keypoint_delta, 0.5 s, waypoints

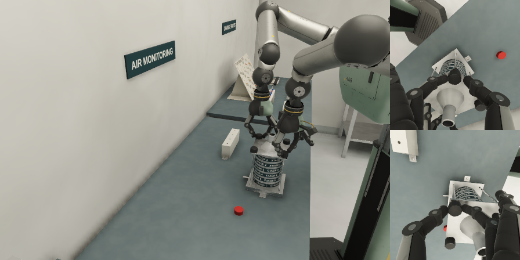R 254 488 978, 3 100 -4, 98 -3 -18, 23, tips 0 -21 144, 23 78 145, 0 19 146, -23 78 145. L 316 481 835, -1 100 6, -88 2 -47, 27, tips 0 25 144, 23 -102 130, 0 -20 145, -23 -102 129. Base. Camera 681, 0 43 90, 100 1 0

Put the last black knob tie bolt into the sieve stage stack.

R499501506500499465505501513t500498500i500500500m500500499r500500500 L501509498494501502500500511t500501501i500501501m500496502r500500500 B500500500
